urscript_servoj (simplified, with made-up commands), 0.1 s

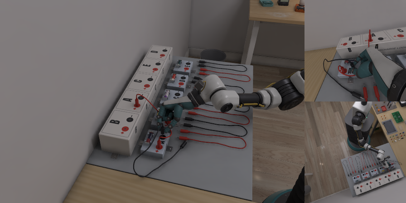R joints 25 20 86 7 -51 75, 650 -380 887, 63 40 -66, 54 -84 1, 1, tips 15 36 124, 16 59 125, 7 45 63, -10 43 56, -22 42 51. Torso joints 314. Base. Camera 984 242 1576, -33 -71 -63, -90 44 -2
servoj([0.4414, 0.3526, 1.5011, 0.1284, -0.8854, 1.3070])
rq_move(252)
set_thumb([0.015, 0.036, 0.124])
set_index([0.016, 0.059, 0.125])
set_middle([0.007, 0.045, 0.063])
set_ring([-0.010, 0.043, 0.056])
set_little([-0.022, 0.042, 0.051])
set_torso([0.314])
set_base([0.000, 0.000, 0.0000])

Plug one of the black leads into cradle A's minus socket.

servoj([0.4251, 0.3581, 1.4844, 0.1488, -0.8342, 1.3240])
rq_move(255)
set_thumb([0.016, 0.040, 0.122])
set_index([0.017, 0.053, 0.123])
set_middle([0.006, 0.045, 0.063])
set_little([-0.021, 0.041, 0.051])
set_base([0.000, 0.000, -0.0005])
